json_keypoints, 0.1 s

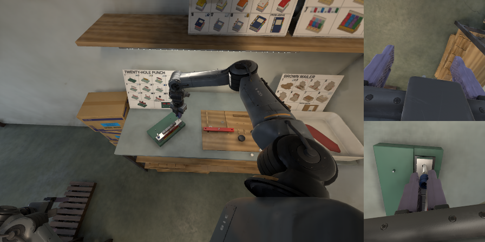R 490 -437 126, -1 -1 -100, -100 -8 1, 14. L 604 303 151, 0 0 -100, 58 -82 0, 94. Base. Camera 200 -57 811, 30 -44 -85, -82 -57 0
{"right": {"points": [491.1, -435.5, 246.5, 507.4, -435.3, 126.3, 473.1, -437.9, 126.6]}, "left": {"points": [603.6, 302.7, 271.0, 636.4, 256.4, 150.9, 570.8, 349.6, 151.1]}, "base": [0.0, 0.0, 0.000]}

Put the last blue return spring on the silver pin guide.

{"right": {"points": [491.0, -435.6, 240.8, 500.4, -435.9, 120.7, 480.1, -437.5, 120.9]}, "left": {"points": [603.4, 302.6, 271.0, 636.3, 256.3, 150.9, 570.7, 349.5, 151.1]}}
